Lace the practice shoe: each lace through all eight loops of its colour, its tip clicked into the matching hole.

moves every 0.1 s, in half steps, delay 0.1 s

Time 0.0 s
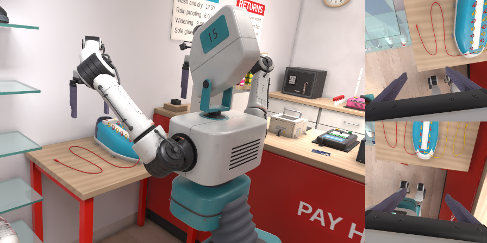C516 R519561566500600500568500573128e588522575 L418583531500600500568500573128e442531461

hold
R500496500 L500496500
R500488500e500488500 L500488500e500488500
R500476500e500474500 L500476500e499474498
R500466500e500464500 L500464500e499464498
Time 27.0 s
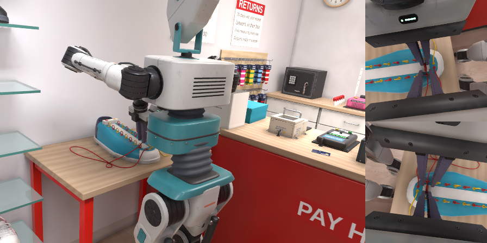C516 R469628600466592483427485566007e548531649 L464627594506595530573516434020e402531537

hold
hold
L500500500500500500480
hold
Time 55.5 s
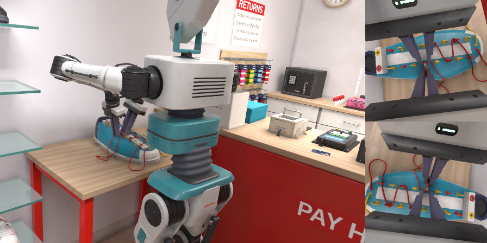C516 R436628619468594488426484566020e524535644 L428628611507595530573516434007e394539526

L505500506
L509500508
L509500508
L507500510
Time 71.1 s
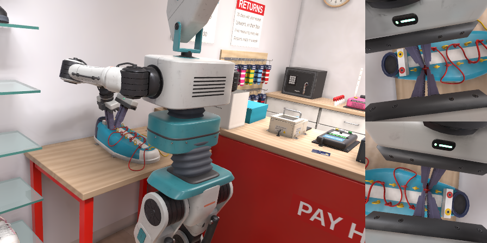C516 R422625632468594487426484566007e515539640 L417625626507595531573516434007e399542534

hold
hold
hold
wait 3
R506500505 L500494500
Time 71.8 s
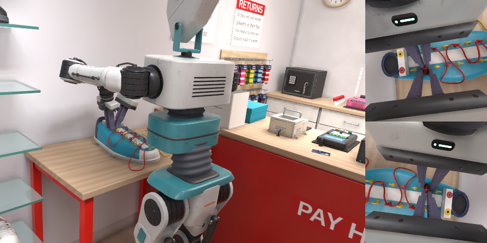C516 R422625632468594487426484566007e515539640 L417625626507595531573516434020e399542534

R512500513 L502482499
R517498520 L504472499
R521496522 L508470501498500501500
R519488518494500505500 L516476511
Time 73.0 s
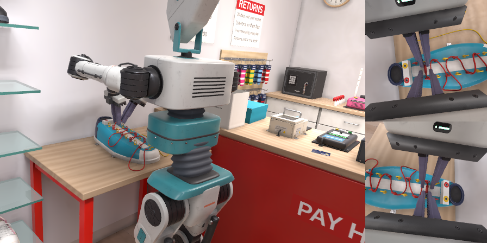C516 R429618638458587474426485566007e530543646 L424618632506595530574516434020e404539541

hold
hold
hold
hold
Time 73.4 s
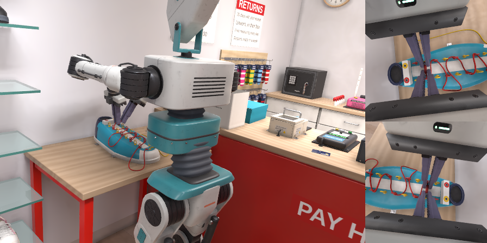C516 R429619638458587474426485566007e530543646 L424618633506595530574516434007e404539541

hold
hold
R500500500500500500513
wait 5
R498500507 L494500502
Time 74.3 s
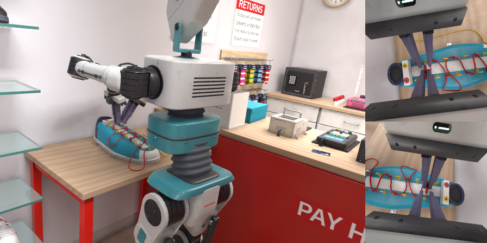C516 R429618638458587474426485566020e530543646 L424618633506595530574516434007e404539541

R494498529502500499500e489494496 L478498511497500502500
R492498546 L466500521495500504500
R490500547503500498500 L466508525498500504500
R489508538 L472514523498500504500
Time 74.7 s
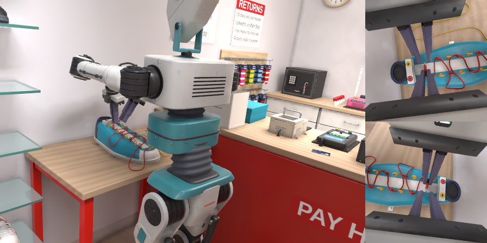C516 R428618644459587474426485566020e527543645 L420618635505596528574515434007e406539543

R488516521503502498500 L482516516496498505500
R494524509503502498500 L494518509496498505500
R497522502503500498500 L500512507496500505500
R497516502503500498500 L504504509498500504500
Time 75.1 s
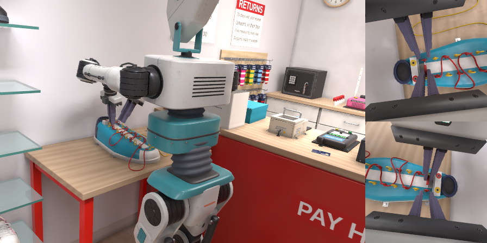C516 R426621649460589476426485566020e523546643 L416622638502597525574516434007e411542548

R497508500503500498500 L510502510498498504500
R499504498503502498500 L509502508497498502500
hold
hold
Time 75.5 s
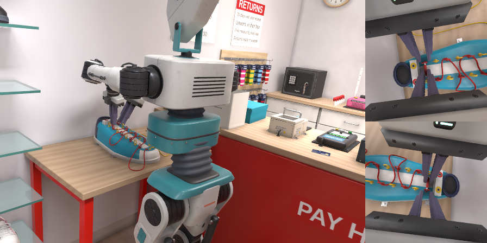C516 R425624649462590478426485566020e521546642 L418623640499597523574516434007e415543551

hold
hold
R500498500 L501500502
L502502503
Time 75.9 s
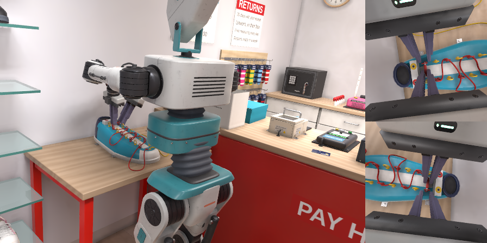C516 R425624649462590479427485566020e521546642 L418623640499597523574516434007e415543551

L505502506
L507502510
L507500510
L507500510501500502500
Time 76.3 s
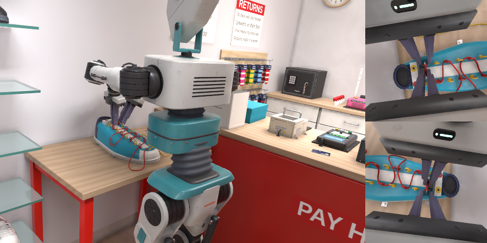C516 R425623649462590479427485566020e521546642 L418623641499598522574516434007e417544553

L512500513
R500502503500500500480 L515502516
R501500502 L501502502500500500500
hold
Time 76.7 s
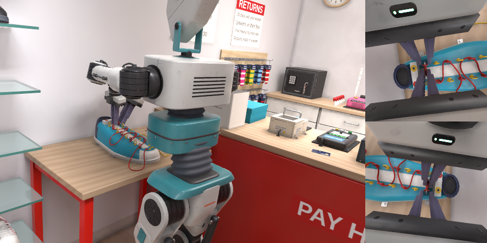C516 R425623649462590479427484566020e521546642 L418623641497598521574516434007e419544554

hold
hold
L502500503
hold
R500502500500500500520
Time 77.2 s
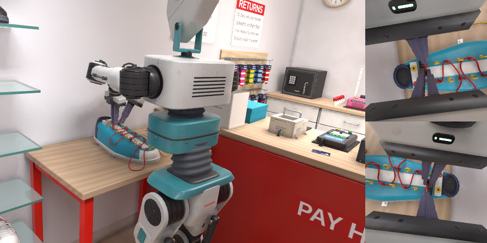C516 R425623649462590479427485566000e521546642 L418623641497598521574516434007e418544554

hold
hold
hold
hold
R498500501
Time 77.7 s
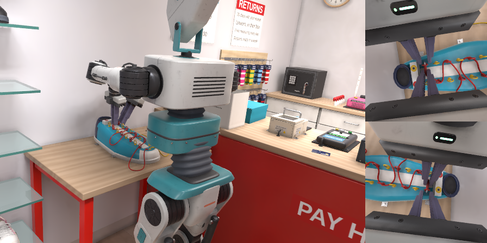C516 R425624649462590479427485566020e521546642 L418623641497598521574516434007e418544554

L501500502502500499500
L500500500503500498500
L498500497
L496498495502502499500
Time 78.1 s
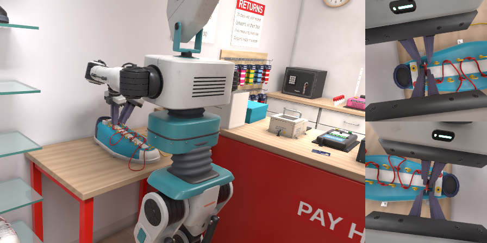C516 R425624649462590479427485566020e521546642 L418623641498598522574516434007e417544553

L495496496500502497500
L496496498500500497500
hold
hold
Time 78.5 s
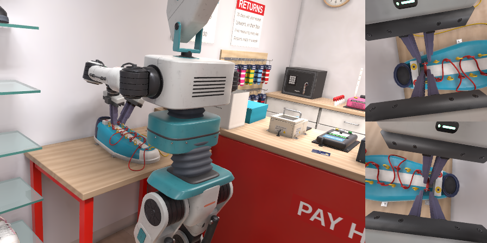C516 R425624649462590479427485566020e521546642 L418623641500597523574515434007e415544552

hold
L500502500
hold
L504502502
L508502507
L509502508
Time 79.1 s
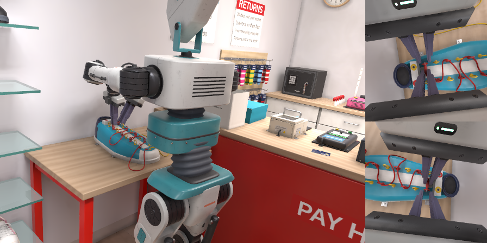C516 R425624649462590479427485566020e521546642 L418623641500597523574515434007e416544552

L506502508
L509502508
L512502513
L501500502500500500500
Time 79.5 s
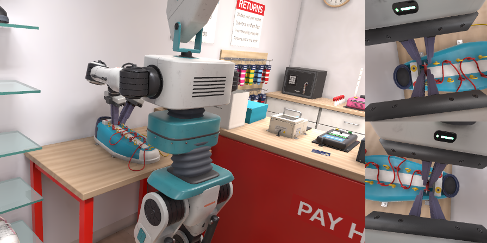C516 R425623649462590479427484566020e521546642 L419623642499598521574515434007e418544553

hold
L497502500502500499500
hold
hold
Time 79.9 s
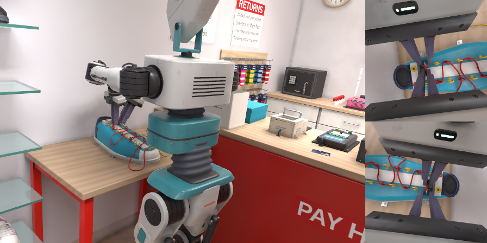C516 R425623649462590479427485566020e521546642 L419623642499598522574515434007e417544553

hold
L502500499503502500500
L500500497
L496498495
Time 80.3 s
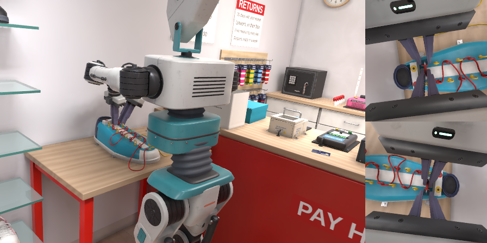C516 R425624649462590479427485566020e521546642 L419623642499597523573516434007e416544552

L495498494
L496498495
hold
hold
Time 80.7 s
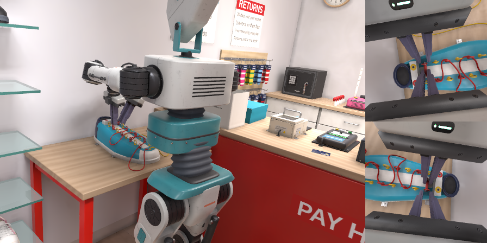C516 R425624649462590479427485566020e521546642 L418623641500597523573516434007e415544551

hold
L500500500
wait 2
L500500503
L504502505
L508502507
L509500508
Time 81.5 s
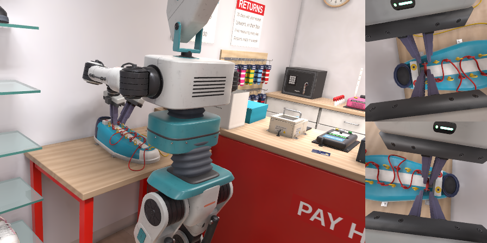C516 R425624649462590479427485566020e521546642 L418623641500597523573516434007e415544551

L507500510
L507502510
L507502510
L505500506
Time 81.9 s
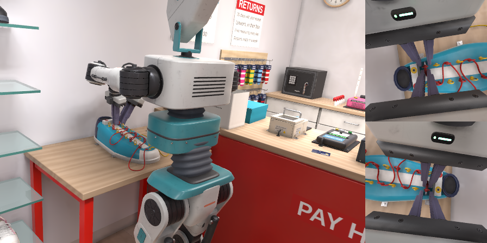C516 R425624649462590479427485566020e521546642 L420623643499597523573516434007e418545553

hold
R500500500500500500480
hold
hold
hold
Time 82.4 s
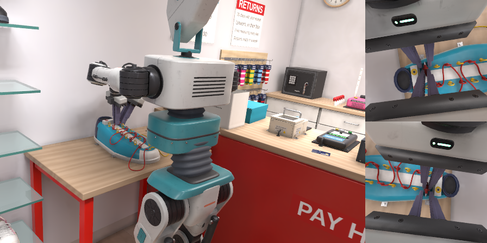C516 R425624649462590479427485566020e521546642 L420623644499597523573516434007e419545554

hold
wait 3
L502500499500500500513
hold
hold
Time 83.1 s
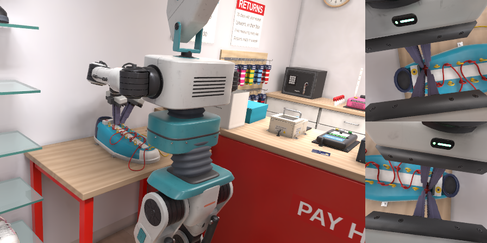C516 R425624649462590479426485566007e521546642 L420623644499597523573516434008e419545554

L500500500
R501500502 L498498501
R508500507 L500488500
R515500516 L503478498
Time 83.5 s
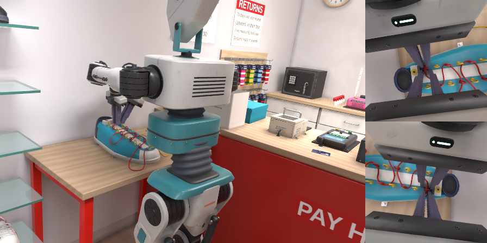C516 R425624650462590479427485566007e521546642 L421623644499597523573516434020e419545554

R521498522 L506468498
R525492526 L510466503502500499500
R531480524504500502500 L519470508506502495500
R535466524508502501500 L525474514514504492500
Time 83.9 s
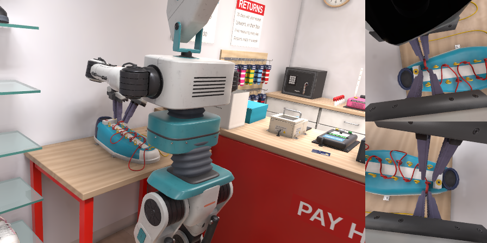C516 R430623654462590479427484566007e524546644 L422616644500597524573517434020e417541553

R546454528512502499500 L533470520522506489500e469490476
R555444534513502500500 L538466524526508485500
R559440536514502502500 L544464525528508484500
R561442535514502499500e568456507 L545464524528508484500
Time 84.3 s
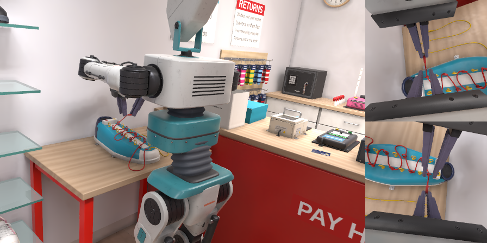C516 R441612661460591489428477566007e537539648 L430609649510591540572521434020e412540548

R560442533514502499500e562460503 L544462525526508485500
R557442533513502500500e560468500 L542462526526508485500
R547450530511502502500e549474499 L545462527528508484500e484510485
R536464521508502501500 L544464525528508484500
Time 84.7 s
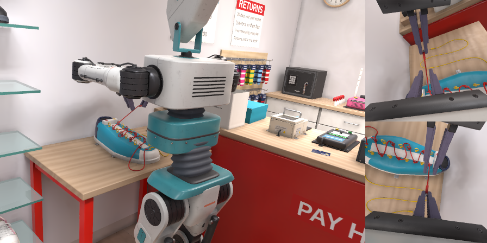C516 R453599669459591500430469564007e551530649 L440600654523579557570527435020e407542543

R518482511 L540466523528508484500
L535474524525508486500
L533490530517504490500
L529504536511502494500
